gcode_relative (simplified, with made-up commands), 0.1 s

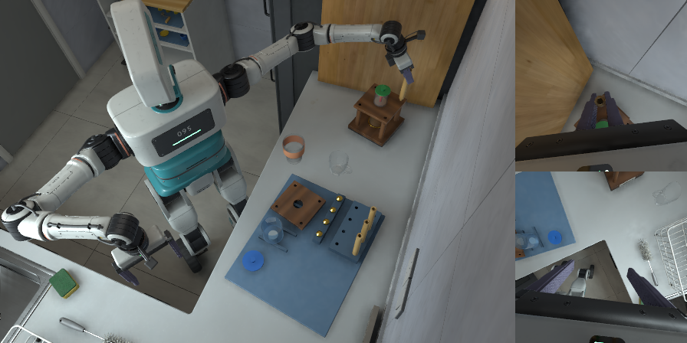R 428 -275 1095, 0 0 -100, 0 -100 0, 128. L 285 837 1030, 16 39 -91, 92 -39 0, 19. Base. Camera 981 -167 2198, -49 23 -84, 55 83 -10

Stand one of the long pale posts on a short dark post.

T2 G91 G1 X0.3 Y0.2 Z-0.5 A0.0 B0.0 C0.0 S0.0
